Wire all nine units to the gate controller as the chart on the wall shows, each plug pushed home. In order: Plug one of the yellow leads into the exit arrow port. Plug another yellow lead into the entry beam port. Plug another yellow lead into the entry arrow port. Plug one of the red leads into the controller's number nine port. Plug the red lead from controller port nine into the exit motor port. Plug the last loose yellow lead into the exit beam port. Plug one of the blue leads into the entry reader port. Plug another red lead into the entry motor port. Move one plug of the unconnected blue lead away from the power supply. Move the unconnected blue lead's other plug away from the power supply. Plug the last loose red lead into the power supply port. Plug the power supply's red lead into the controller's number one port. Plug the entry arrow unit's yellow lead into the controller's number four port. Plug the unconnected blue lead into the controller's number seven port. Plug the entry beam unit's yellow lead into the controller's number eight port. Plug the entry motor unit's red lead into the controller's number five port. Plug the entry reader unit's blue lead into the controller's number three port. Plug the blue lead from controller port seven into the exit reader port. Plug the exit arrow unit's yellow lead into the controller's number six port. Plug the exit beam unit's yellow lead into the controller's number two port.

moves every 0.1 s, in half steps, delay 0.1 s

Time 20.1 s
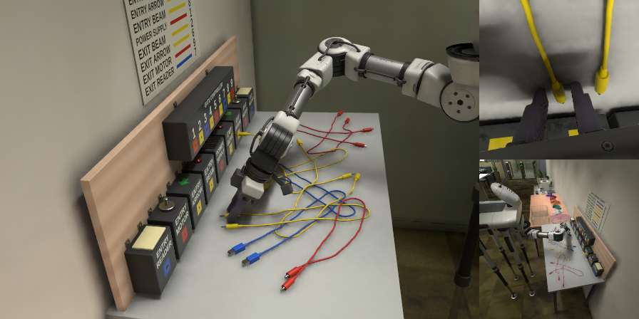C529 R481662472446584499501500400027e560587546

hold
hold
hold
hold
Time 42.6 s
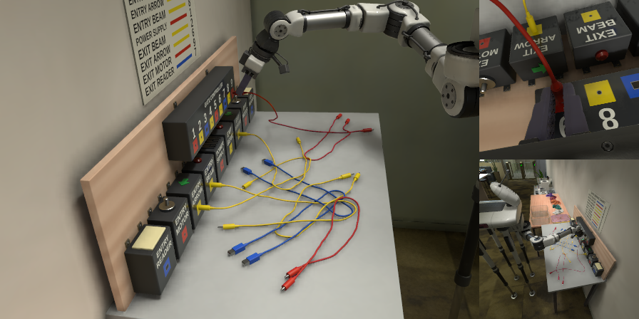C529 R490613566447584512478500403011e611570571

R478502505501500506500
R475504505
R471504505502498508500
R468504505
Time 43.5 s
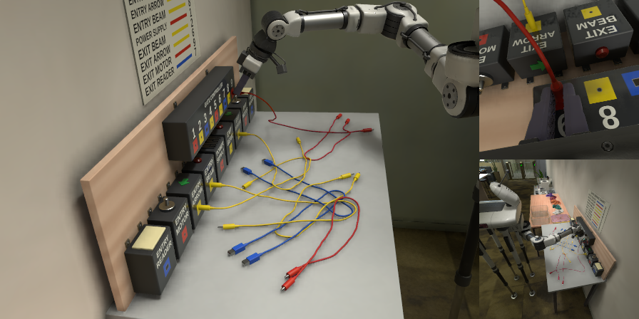C529 R489613566446584512478500402011e609571571

R500500500500500500517
R503500499
R504500498
hold
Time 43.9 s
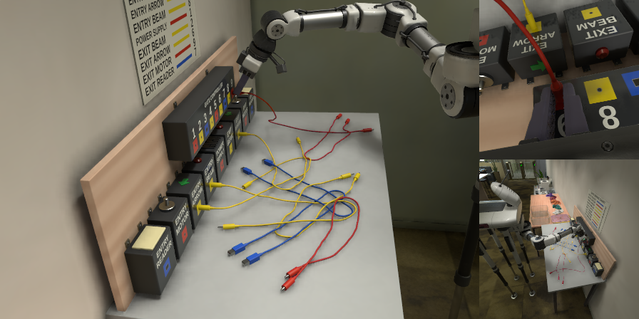C529 R489613566447584512478500402019e610570571

hold
R499500502
R502498501
R516484498
R535472494500502500500
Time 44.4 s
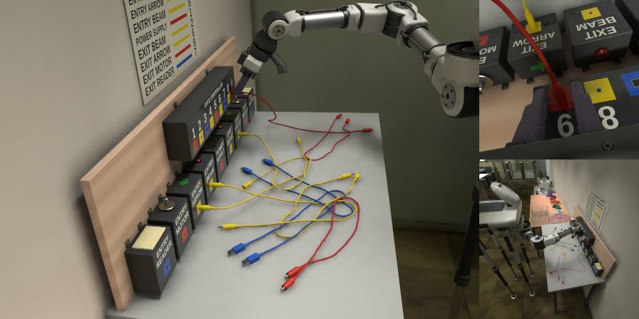C529 R489613566446584512478500402028e610570571

R565468487500516500500e552492505
R594476484498532499500e571490505
R611492486498550499500e573496504
R616506494500564500500e566506505
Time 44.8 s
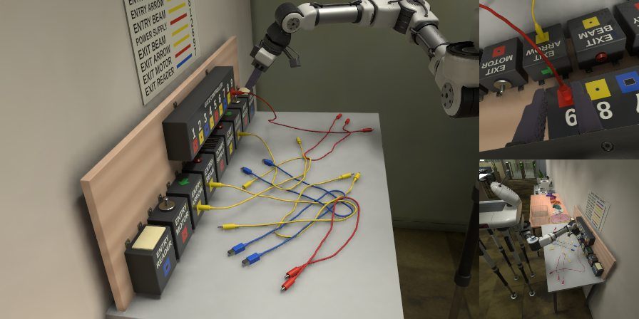C529 R505607563449584519463499407028e624568572

R609520504501570498500e547512504
R600528515499572497500e537496498
R593532522498572499500e528488494
R588536526498572499500e517514504
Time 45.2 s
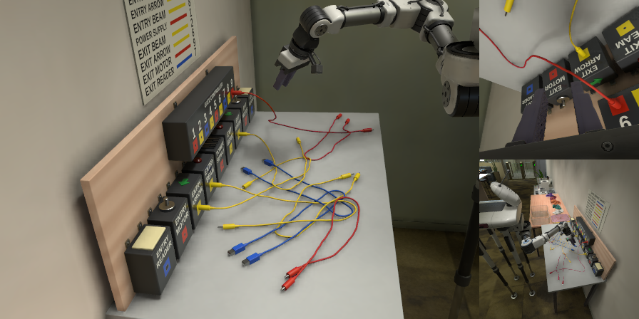C529 R527612565464584541424499436028e633568571

R583536527498572499500e507520507
R579538529498572499500e505512503
R579538529499572497500e509482494
R580538528499572497500e510478492
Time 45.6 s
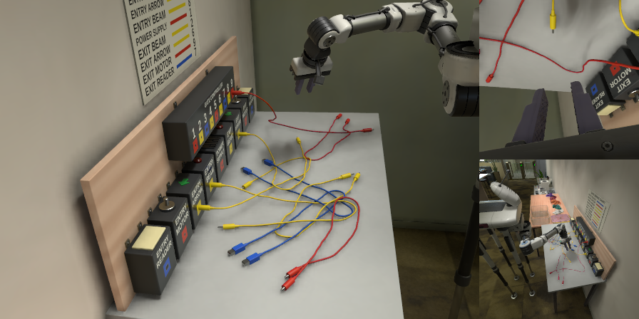C529 R544619570489585551402498482028e636569572

R579536525498572499500e510488495
R577536524500572500500
R577536524500572500500
R579538522498570499500
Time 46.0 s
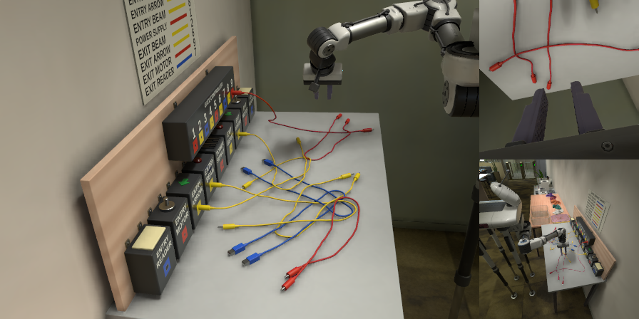C529 R561627576516585549406498533028e638569572

R580542523498570499500e527498496
R585544524500572500500e531482489
R587548523500572500500e539496492
R587556523499570502500e547522497
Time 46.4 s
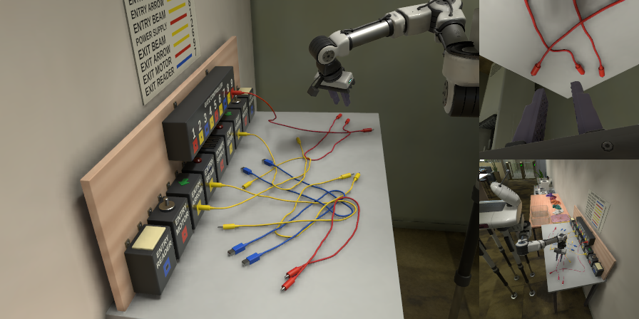C529 R578636581538586534435499576028e645569570

R579570522499562502500
R565578518500552500500e532532502
R540570509500532500500e507506500
R518550505500514500500e497498501
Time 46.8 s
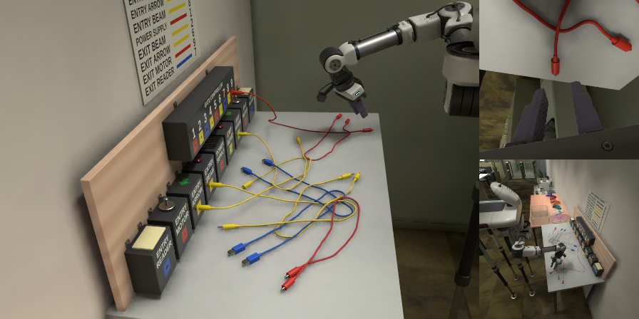C529 R593651585548587515472499596028e651575570

R504526500
hold
hold
hold
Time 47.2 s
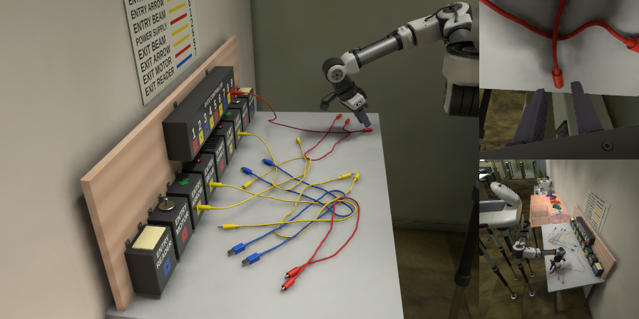C529 R594656585548587513474499597028e651575571

R505514503
R511528505501500498500
R512532503
R508526503
R504516500
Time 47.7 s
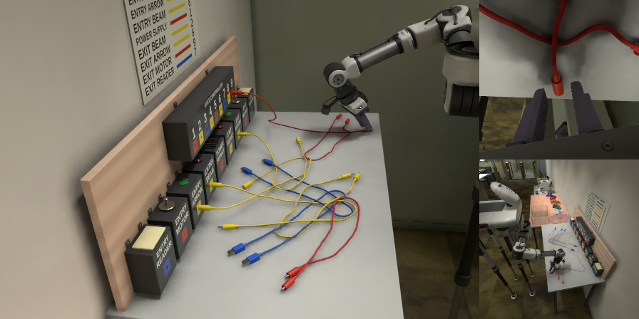C529 R596661586549586514475499597028e651578571

hold
hold
R500500500500500500472
hold
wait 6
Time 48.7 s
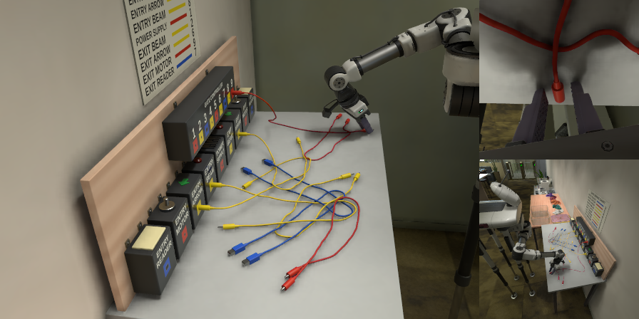C529 R596662586549586514474499597028e651579571

hold
hold
hold
hold
R496480500
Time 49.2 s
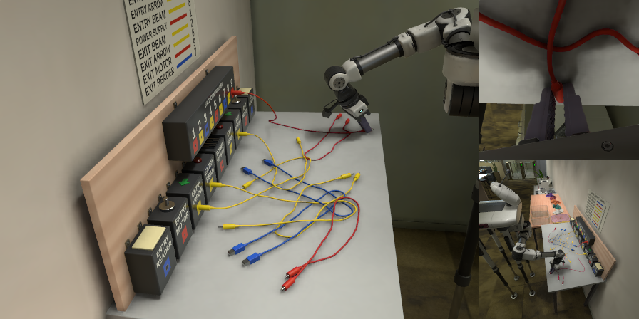C529 R596662586549586514474499597011e651579571

R486458500500496500500
R463442505500476500500e479462496
R440436511500454500500e464458496
R422448514501438498500e458464499
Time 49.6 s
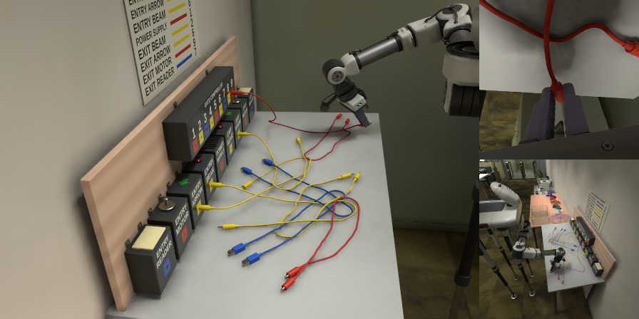C529 R593655586548586517468499595011e650575571

R416466515501432498500e458480502
R418478516500430500500e466486502
R421484516500430500500e476490501
R424486515500430500500e489498502
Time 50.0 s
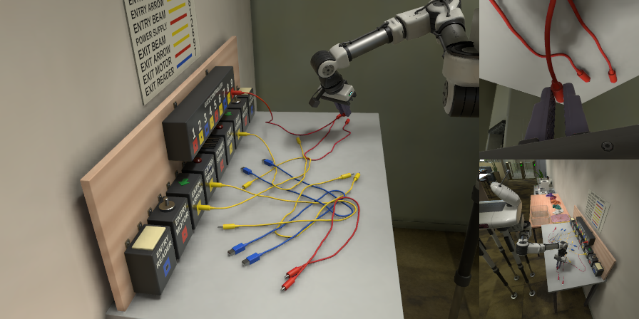C529 R574646590533586539424499565011e640569571

R425486513500430500500e502524508
R428488513499432502500e509528508
R429490511499432502500e509516504
R427490510502430501500e507502500
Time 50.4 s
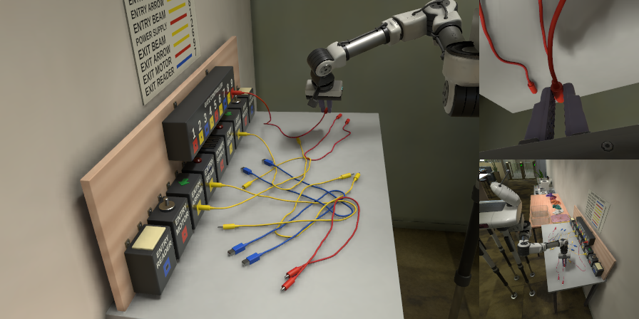C529 R559643593510586551402499521011e640572572

R428492508502430501500e507506500
R428496508500430500500e508512503
R428500508500430500500e507516504
R426502507500430500500e501520506
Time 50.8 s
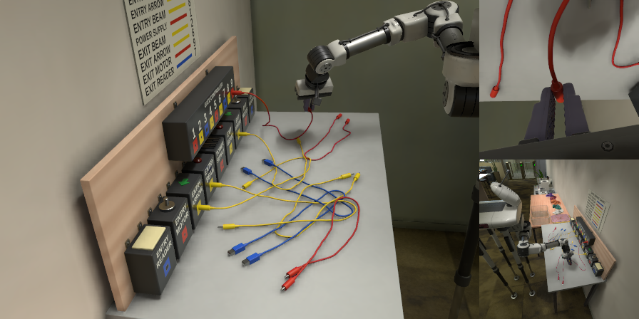C529 R544642594484585550404499471011e641574573

R425506506499430502500e496526507
R423510505499428502500e490530508
R422514507500428500500e484538511
R418520509502430501500e468544513
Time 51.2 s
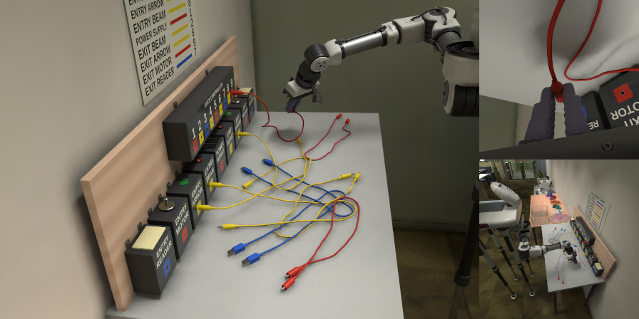C529 R528643596461585536431499428011e639580574

R414526509499432502500e454550513
R410532511500440500500e436552511
R409532512502452501500e426554507
R426526512502472501500e437538502
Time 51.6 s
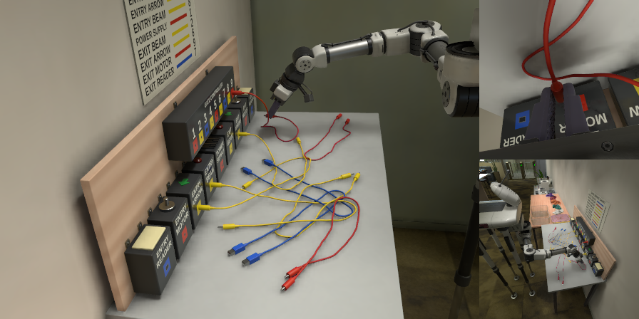C529 R510648598449585516470499405012e626591577

R451518509
R477508506
hold
R500500500500498500500
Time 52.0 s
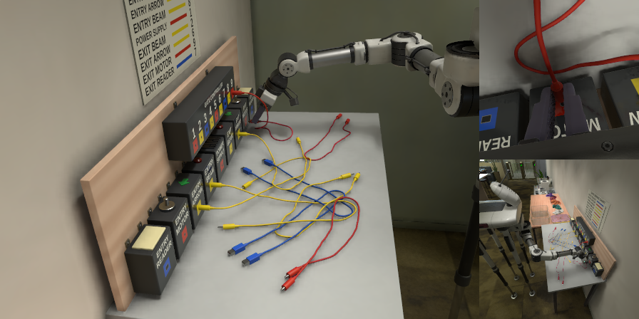C529 R501652600448584512477500403012e620594577

hold
R500500500500500500500
hold
hold
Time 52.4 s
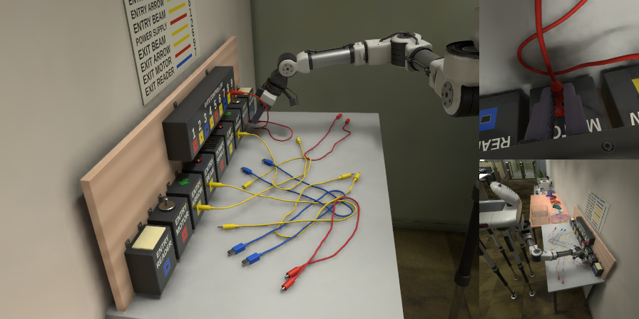C529 R501652600448584512478500402012e620594577

hold
R497498501
R494498501501500498500
R492498502
R492500502
R491500503
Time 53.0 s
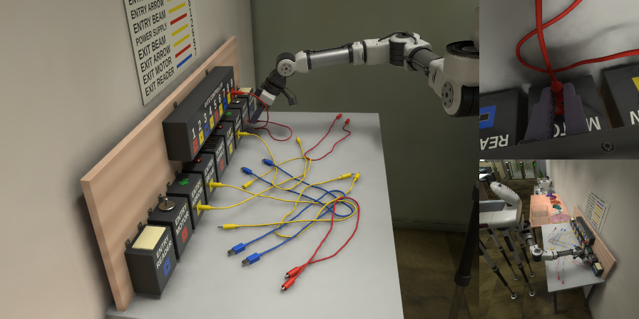C529 R500651600448585512478500402012e618594576

R491500503
R489500502
R487500501501500503500
R484500502
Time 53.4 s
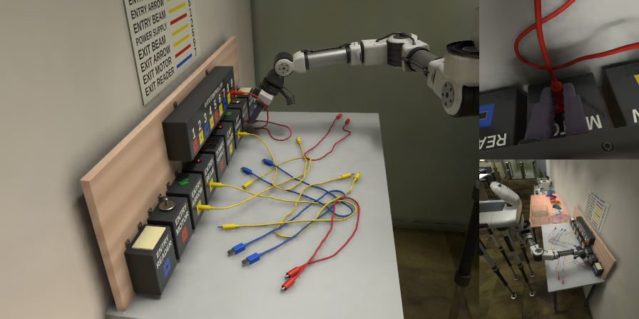C529 R498651601449585512478500402012e616595576

R483500501501500506500
R478498500
R476498501
R474498500502498508500
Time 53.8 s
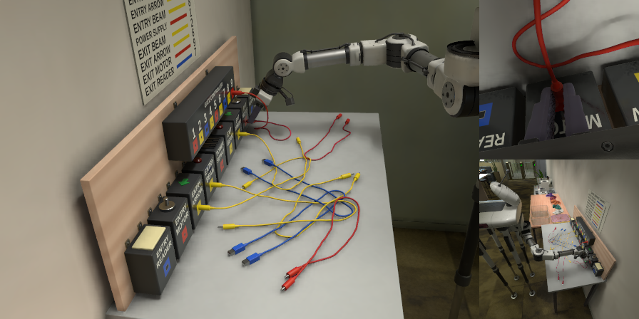C529 R497651601449585512477500403012e615595576

R475498498
hold
hold
R490498501501500503500
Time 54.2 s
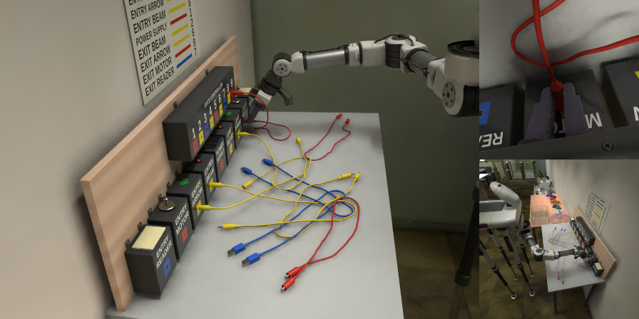C529 R497652601448585512478500402011e615595576

R502498501500500500516e507490500
R504500500500500500500
R503500499500500500500
hold
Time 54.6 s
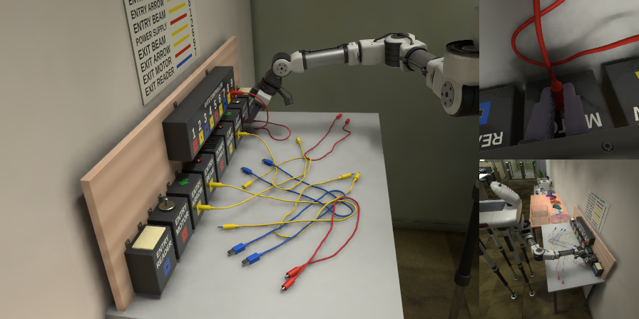C529 R497652601449585512478500402021e615594576

hold
hold
R503496499
R514486497
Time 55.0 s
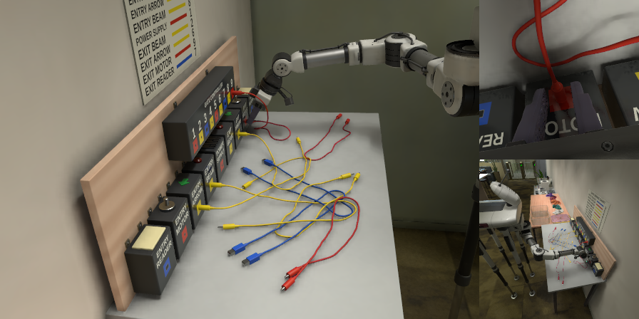C529 R497651601448585512478500402027e616594576

R530470493500498500500
R550450485500484500500
R565434477498468499500
R571432467498450499500e569490500
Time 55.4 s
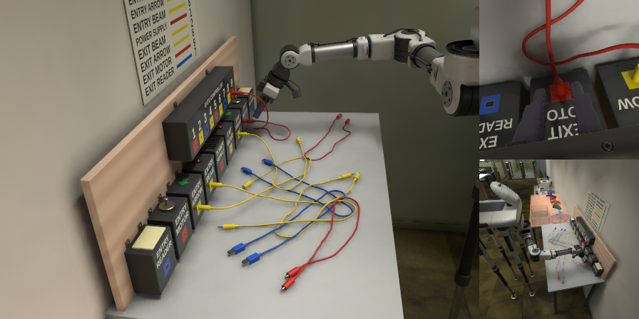C529 R507642598448585506488500401027e626591577

R570438457499436497500e559496497
R566450450499430497500e544506498
R559460445499430497500e530512498
R552476441499430497500e517514499
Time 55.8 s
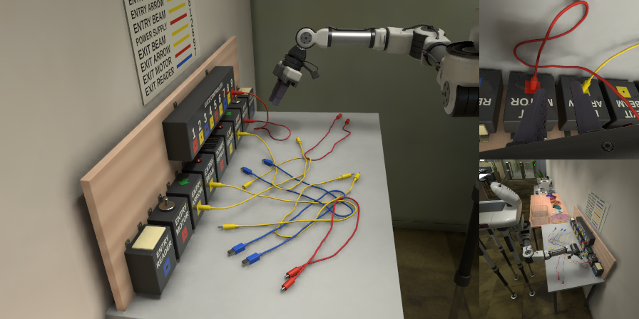C529 R520631588451586484534502406027e636591576

R546488439499430497500e504516500
R542494439499428497500e492518502
R539502439499428497500e484518502
R535506442500430500500e479514503
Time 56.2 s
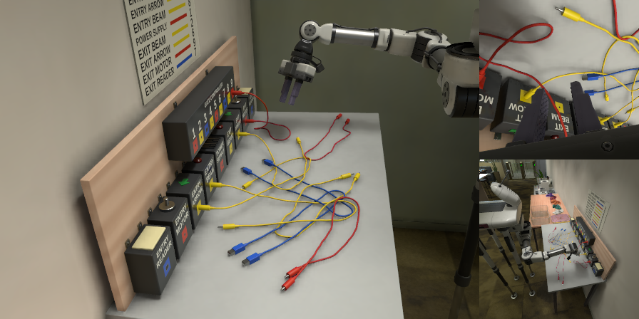C529 R530630576467587464575501434027e636595576

R533508445500430500500e480512506
R532508447501432498500e475510505
R532510447501432498500e473510502
R533510450501432498500e470510502
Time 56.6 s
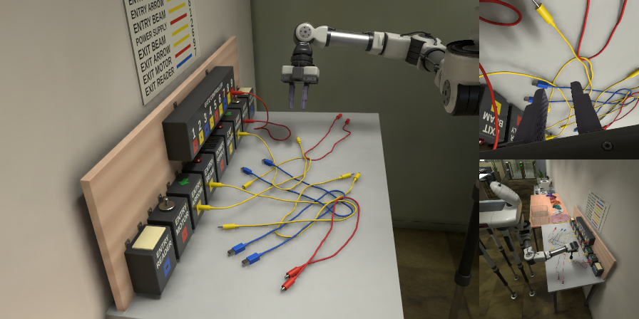C529 R536631566485588454596502472027e633596577

R531508451503430499500e471502500
R532508454503430499500e474484500
R531508456500432500500e479464499
R530508457500432500500e479440496
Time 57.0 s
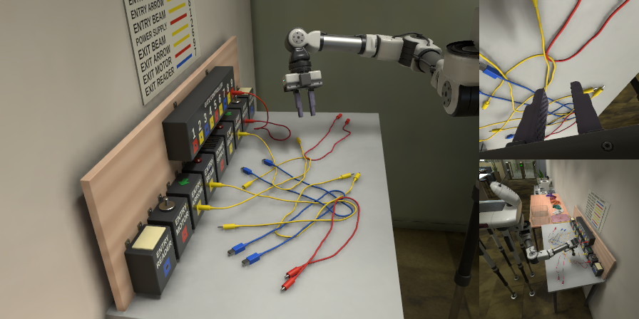C529 R543634555511589455596502528027e626594577

R532510458502432501500e478434493
R530508457502432501500e474448493
R529510459502432501500e475452491
R529510459502432501500e475460491
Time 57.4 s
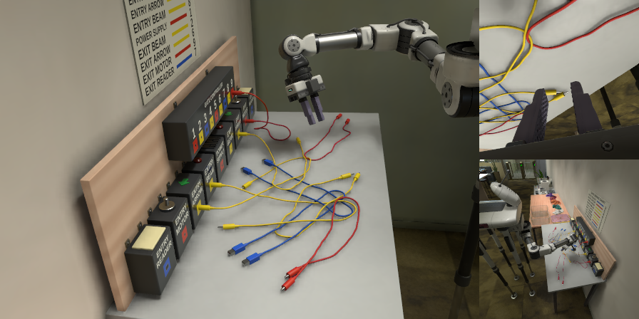C529 R549636545531590468571501570027e621582575

R529508459502432501500e474454488
R527510458499432502500e478466490
R524510459499432502500e475484494
R524512459501434503500e476500496
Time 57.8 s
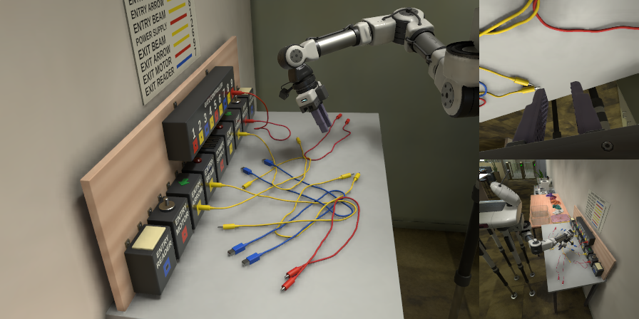C529 R554638538540590484535501594027e617576574

R524510456501434503500e476502496
R526510452499432502500e473506497
R524510451499432502500e472504496
R525512450499432502500e470502495
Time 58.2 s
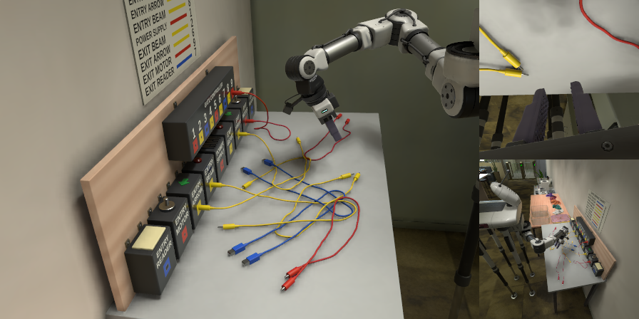C529 R560640527541591508480501598027e610576573

R527514446499432502500e465502492
R528518442499432502500e458508492
R527526439499434502500e450512489
R526540441499438502500e444520488
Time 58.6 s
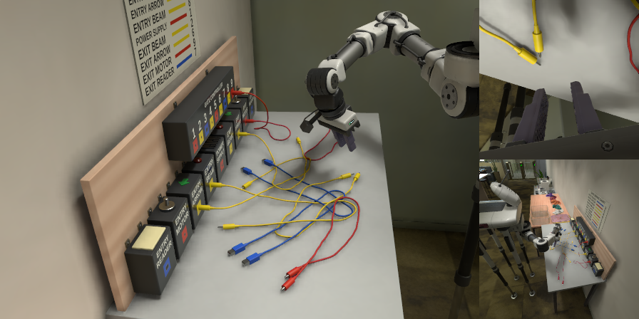C529 R566645515531591526436500576027e602578571

R525552447499446502500e443506482
R516552465497464501500e455488478
R508544484498484499500e473490487
R503526495
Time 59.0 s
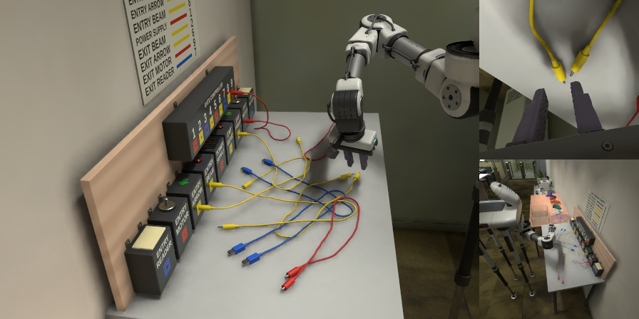C529 R570655507522592534417500556027e592577567

hold
hold
hold
R497500501500500500491
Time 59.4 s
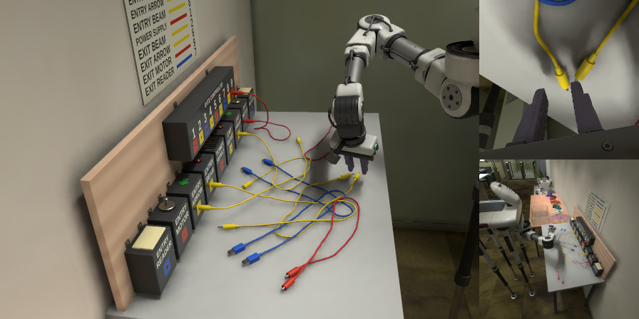C529 R570656507522592533417500556027e592578567

hold
R500500500
hold
hold
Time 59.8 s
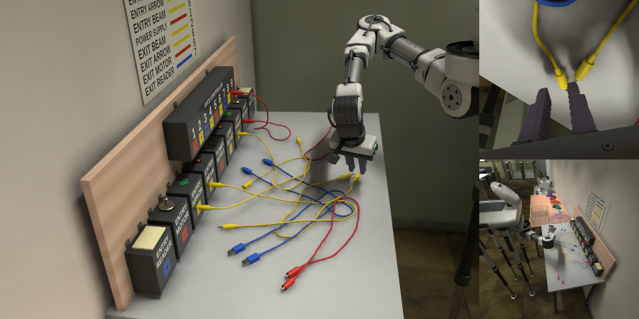C529 R570656507522592533417500556018e591578567

hold
R497502501506496499500
R494510501514488493500
R494518498518486490500
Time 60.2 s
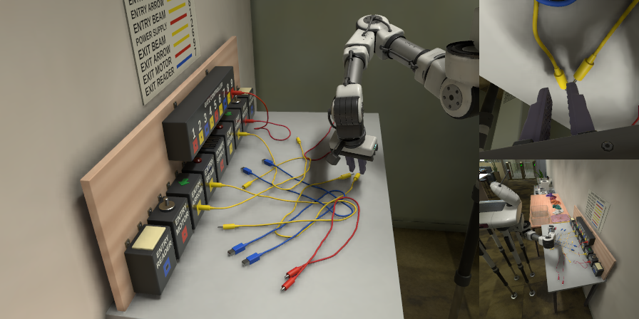C529 R569656507522591536416499554018e590578567

R494524498515488491500
R496524500
R500520500504498498500
R500514500500500500514
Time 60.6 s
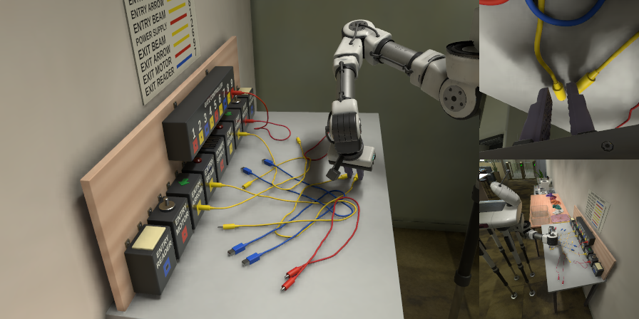C529 R568662507525585546412499548018e579581561

hold
R500502500
hold
hold
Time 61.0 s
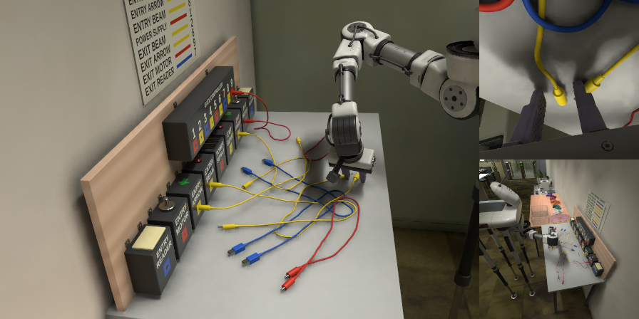C529 R568662507524586545412499548032e579581561

hold
R504500500500502500500
R509500504500508500500
R513500506497514501500
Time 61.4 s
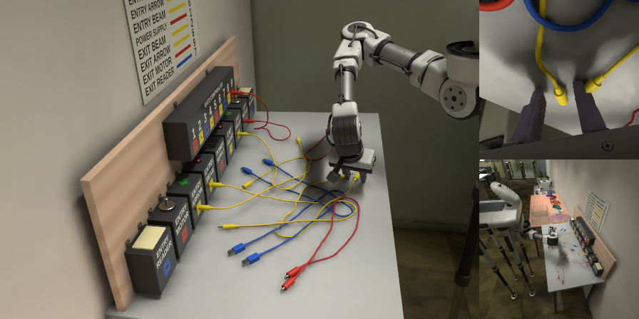C529 R569663507525586545414499550032e580581562

R511500512496514502500
R507502512497510501500
R503502507500506500500
hold
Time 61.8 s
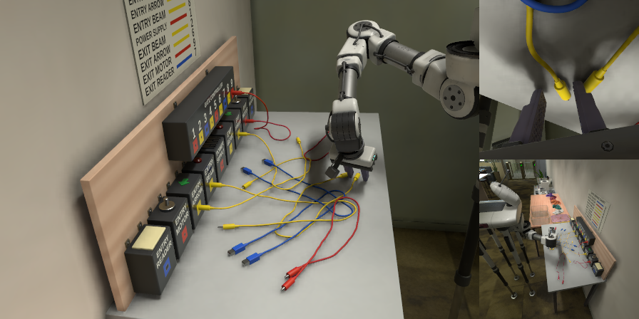C529 R571662509528587541418500557032e584581564

hold
hold
R500502500500500500468
hold
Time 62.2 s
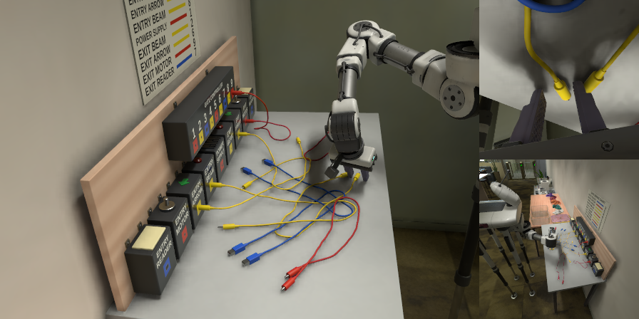C529 R571662509528586542418499557032e584581564

hold
hold
hold
hold
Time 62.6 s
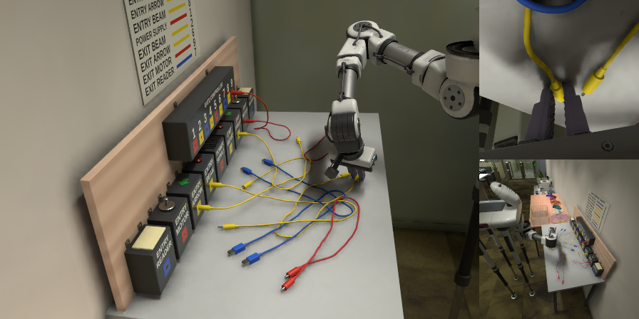C529 R571663509528586542418500557012e584581564

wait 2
R497480498e502482497
R493460496500504500500e507472497
R489444498500524500500e519468503
R483442504500546500500e529470507
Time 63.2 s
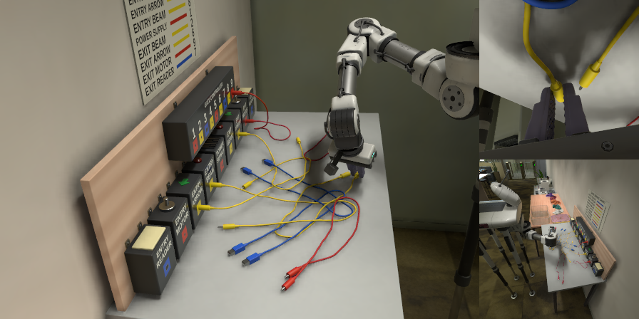C529 R570657508529587541419499559012e586577564

R475448513500560500500e536476511
R471458519501566498500e538484515
R469470523501568498500e535490513
R469480523501568498500e531492511
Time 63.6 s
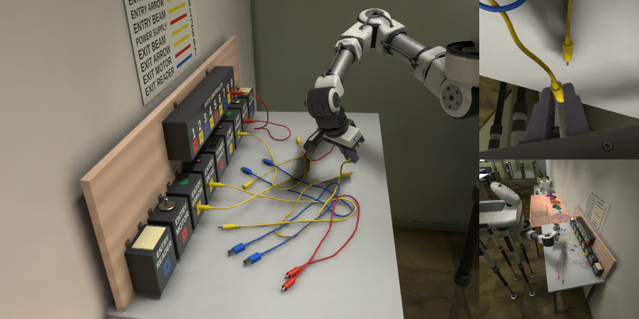C529 R565647511544586524452500588012e593573566

R469484523500568500500e531496511
R469488523500568500500e531498511
R469490523500568500500e531500511
R468490520501568498500e530500510
